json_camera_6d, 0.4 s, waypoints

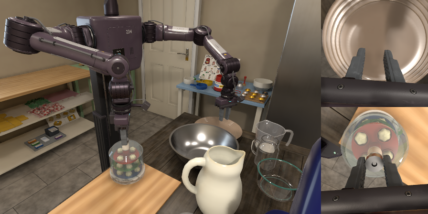R -137 124 789, 0 90 43, 7 43 -90, 28. L 343 59 1112, 0 90 43, -91 17 -37, 30. Base. Camera 618, 0 -90 -43
{"right": {"position": [-0.137, 0.124, 0.789], "rotation": [0.997, -0.030, 0.067, 0.073, 0.431, -0.900], "gripper": 0.028}, "left": {"position": [0.343, 0.059, 1.112], "rotation": [0.406, 0.389, -0.827, -0.914, 0.174, -0.367], "gripper": 0.030}, "base": [0.000, 0.000, 0.000]}

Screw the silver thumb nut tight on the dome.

{"right": {"position": [-0.137, 0.124, 0.789], "rotation": [0.701, 0.310, -0.642, -0.713, 0.297, -0.635], "gripper": 0.023}, "left": {"position": [0.343, 0.059, 1.112], "rotation": [0.411, 0.389, -0.825, -0.912, 0.177, -0.371], "gripper": 0.030}, "base": [0.000, 0.000, 0.000]}
